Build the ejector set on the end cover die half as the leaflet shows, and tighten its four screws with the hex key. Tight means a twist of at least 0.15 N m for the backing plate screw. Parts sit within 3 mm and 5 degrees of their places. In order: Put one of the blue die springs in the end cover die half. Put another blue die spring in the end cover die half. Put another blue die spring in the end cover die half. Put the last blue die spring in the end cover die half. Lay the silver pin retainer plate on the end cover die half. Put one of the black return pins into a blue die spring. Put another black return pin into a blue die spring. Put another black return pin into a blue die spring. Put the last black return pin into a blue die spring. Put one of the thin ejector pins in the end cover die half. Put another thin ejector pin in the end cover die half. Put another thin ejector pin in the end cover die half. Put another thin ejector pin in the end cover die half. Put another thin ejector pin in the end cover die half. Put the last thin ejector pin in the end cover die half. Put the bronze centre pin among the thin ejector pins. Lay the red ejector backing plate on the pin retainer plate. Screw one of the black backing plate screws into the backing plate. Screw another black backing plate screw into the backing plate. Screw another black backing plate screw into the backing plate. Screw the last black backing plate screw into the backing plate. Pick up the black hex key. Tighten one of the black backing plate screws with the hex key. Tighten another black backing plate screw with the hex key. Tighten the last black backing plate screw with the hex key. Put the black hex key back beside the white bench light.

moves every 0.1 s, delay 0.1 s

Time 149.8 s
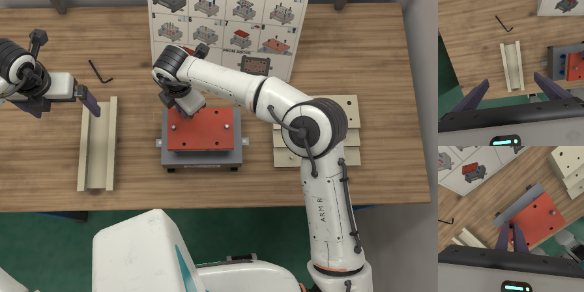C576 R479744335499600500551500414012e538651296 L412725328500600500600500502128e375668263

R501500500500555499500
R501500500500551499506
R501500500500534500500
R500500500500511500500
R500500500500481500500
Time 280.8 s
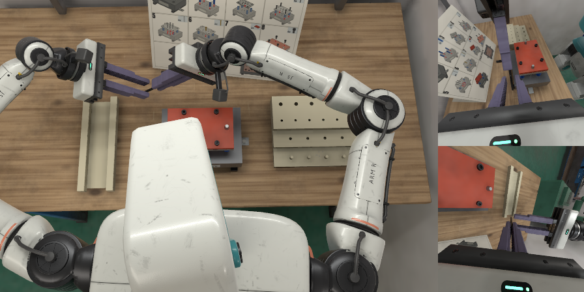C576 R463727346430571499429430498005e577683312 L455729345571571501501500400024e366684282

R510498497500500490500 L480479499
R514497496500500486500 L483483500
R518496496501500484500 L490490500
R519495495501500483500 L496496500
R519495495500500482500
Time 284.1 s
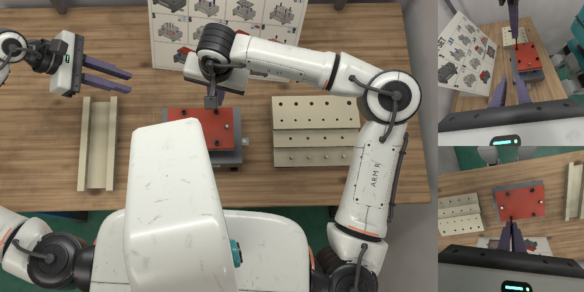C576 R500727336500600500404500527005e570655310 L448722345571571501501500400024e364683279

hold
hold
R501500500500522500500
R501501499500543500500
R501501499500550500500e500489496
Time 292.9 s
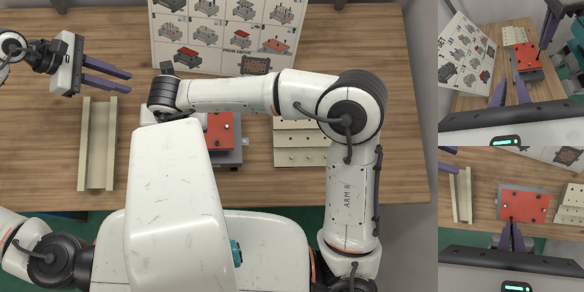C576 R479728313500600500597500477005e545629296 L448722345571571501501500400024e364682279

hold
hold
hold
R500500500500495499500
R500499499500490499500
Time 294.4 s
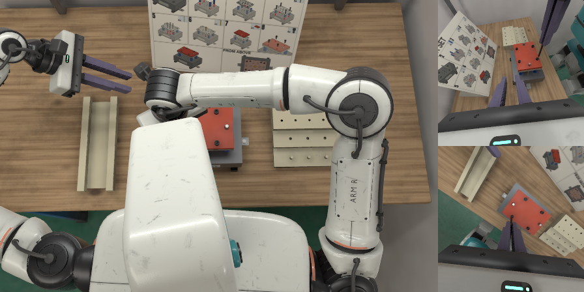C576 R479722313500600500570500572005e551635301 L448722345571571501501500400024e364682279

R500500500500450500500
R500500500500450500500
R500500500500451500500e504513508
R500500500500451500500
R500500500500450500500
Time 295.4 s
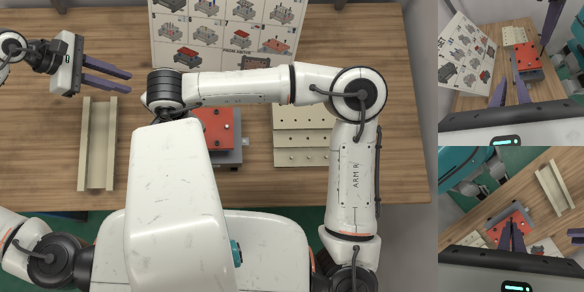C576 R479722313500600500415500553005e554650310 L448722345571571501501500400024e364683279

R500500500500450500500
R500500501500453499500
R500500506500467499500
R500500511500482500500
R500499518500487500500
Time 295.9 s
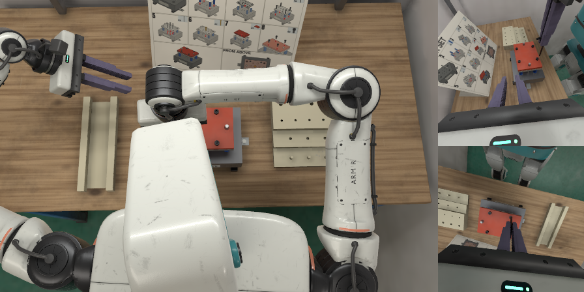C576 R479722315500600499401500486005e554656312 L448722345571571501501500400024e364683279

R499499523501485500500
R499499526501483500500
R499498527501483500500
R499499526500483500500
R499499524500484500500
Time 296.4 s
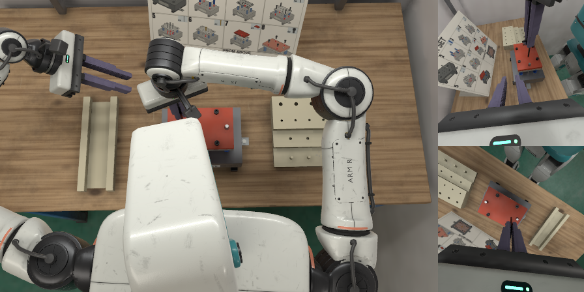C576 R479721329500600499410500456005e552659313 L448722345571571501501500400024e364683279

R500501520501487500500
R500503515501490500500
R499505509
R499506504500498500500
R500504501
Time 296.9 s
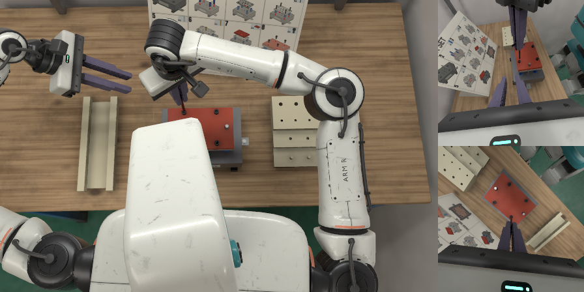C576 R478723336500600500418500443005e550661314 L448722345571571501501500400024e364683279

R500502500
R500501500
R500501500
hold
hold
hold
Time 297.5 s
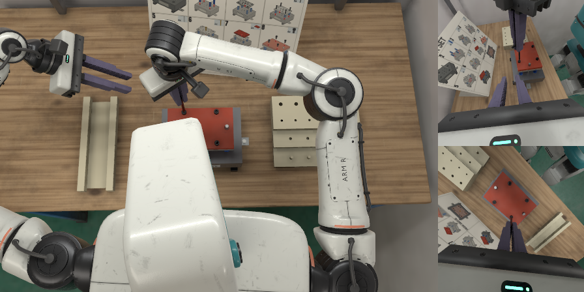C576 R478724336500600500418500443005e550662314 L448722345571571501501500400024e364683279

R500504500
R500507501
R500508501
R499507500
R500505499
hold
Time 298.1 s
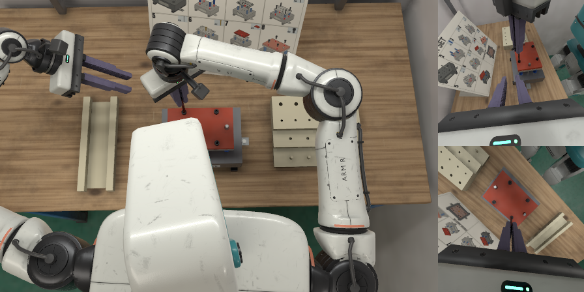C576 R478726336501600500418501443005e550663314 L448722345571571501501500400024e364682279

R500505500
hold
R500504500
R500499500
R500494500
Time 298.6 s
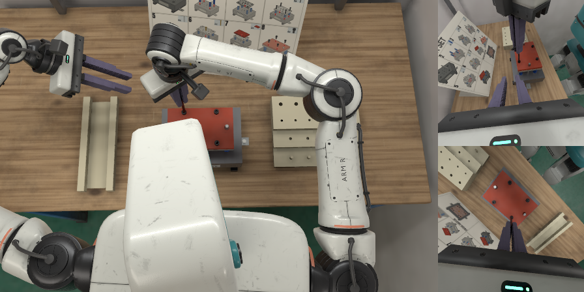C576 R478726336501600500418500443005e550663314 L448722345571571501501500400024e364683279

R500489500e500491498
R500488499
hold
R500501500500499500500
R501504500
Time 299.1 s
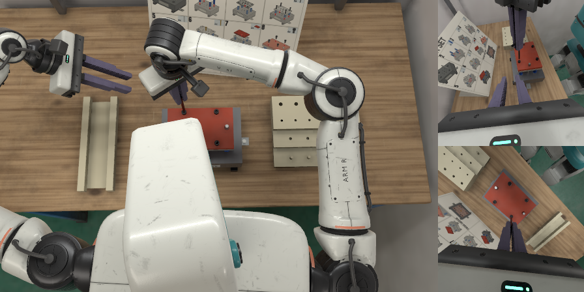C576 R478723336500600500418500442005e550660313 L448722345571571501501500400024e364682279

R501504500
hold
R500501500
hold
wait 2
R499504500
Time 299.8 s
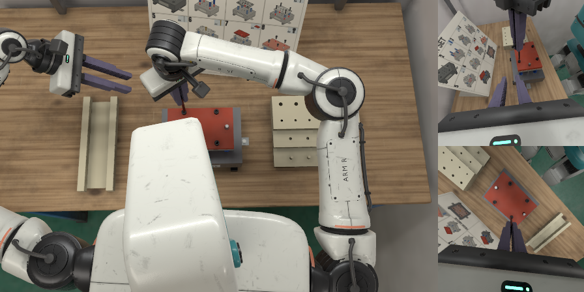C576 R479724336500600500418500442005e550661314 L448722345571571501501500400024e364682279

R498508500
R499509500
R500508500
hold
hold
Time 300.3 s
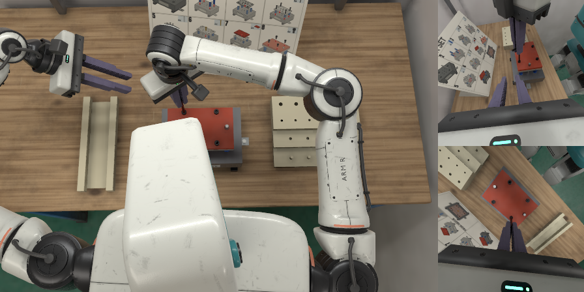C576 R478727336500600500418500442005e550663314 L448722345571571501501500400024e364682279

hold
R501501500500523500500
R502501500500545500500
R502501500500553500500
R502501500500554500500
R502501499499554500500
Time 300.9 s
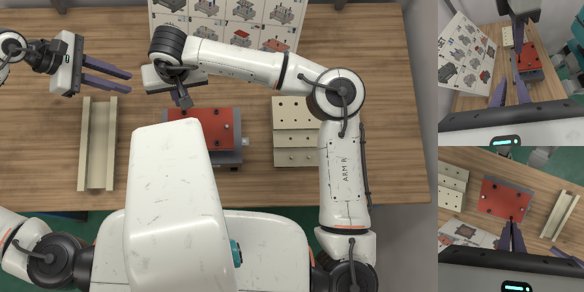C576 R479728336500600500401500512005e551661314 L448722345571571501501500400024e364682279

R502501499499554500500e502490497
R501501498500554500500
R501501498500554500500
R500501498500554500500
R500501498499554500500
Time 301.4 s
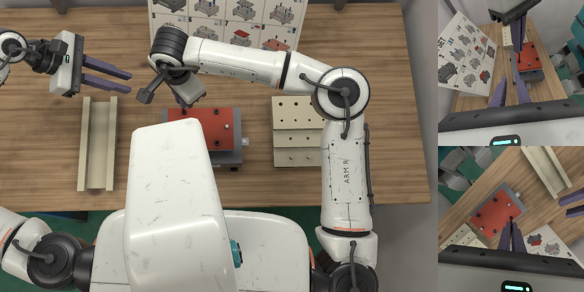C576 R480728336500600500449500586005e551656312 L448722345571571501501500400024e364682279

R500501498500553500500
R499501497500553500500
R499501498500554500500e498488495
R498501498500554500500
R498501498500554500500
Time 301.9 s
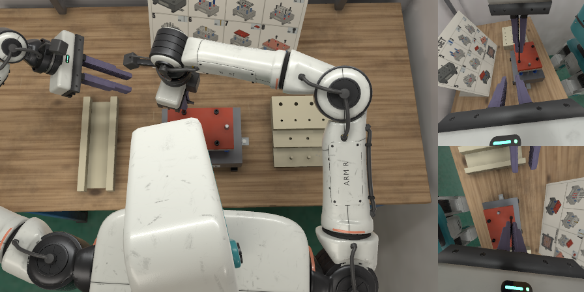C576 R480728334500600500546500589005e550650310 L448722345571571501501500400024e364682279

R498501499500550500500
R499501499500532501500
hold
hold
R499501500
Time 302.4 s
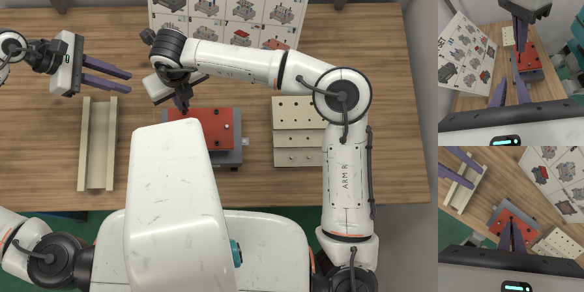C576 R479728334500600500587500549005e549648309 L448722345571571501501500400024e364682279

hold
R500501500501495500500
R500500500501489500500
R500495500500491500500
R500490500
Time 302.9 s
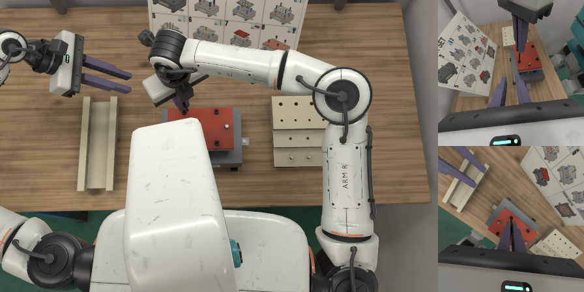C576 R479727334500600500582500557005e549648309 L448722345571571501501500400024e364683279

R500486500
R500487500500496500500
R500492501500478500500
R500497501500458500500
R500500500500449500500
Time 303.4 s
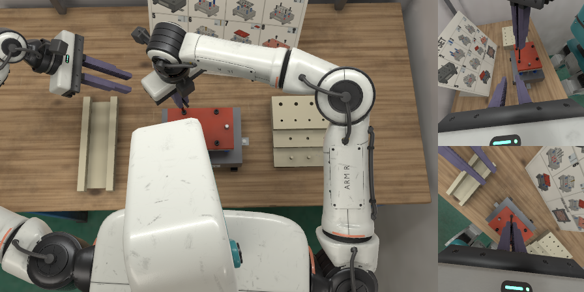C576 R479722334500600500559500581005e550649309 L448722345571571501501500400024e364682279

R500501500500448500500e502507503
R500501500500448500500
R500500500500448500500
R500500500500448500500
R500500500500448500500
